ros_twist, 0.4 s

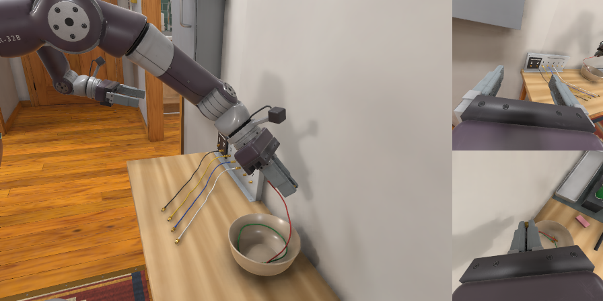R 658 -406 169, 45 -59 -67, -80 -60 -2, 7. L 520 193 185, 88 -44 -18, -44 -90 4, 94. Base. Camera 280 -774 499, 47 76 -45, 87 -49 7

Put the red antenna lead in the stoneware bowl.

right_twist: {linear: {x: -0.128, y: 0.017, z: -0.126}, angular: {x: 0.15, y: 0.11, z: 0.00}}
right_gripper: {position: 0.000}
left_twist: {linear: {x: 0.000, y: 0.001, z: 0.000}, angular: {x: 0.00, y: 0.00, z: 0.00}}
left_gripper: {position: 0.094}
cmd_vel: {linear: {x: 0.000, y: 0.000}, angular: {z: 0.000}}
